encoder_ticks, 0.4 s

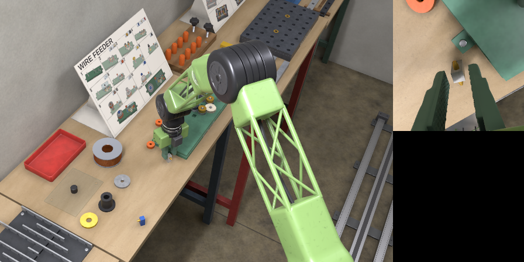R joints 3 53 93 1 33 -9, 931 -48 29, 0 1 -100, 9 -100 -1, 26. Torso joints 717. Base. Camera -18 574 1352, 55 -42 -72, -53 -85 9
2085,2656,3111,2054,2425,1949,26,717,0,0,2048

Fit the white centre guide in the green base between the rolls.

2085,2663,3112,2054,2416,1949,26,717,0,0,2048
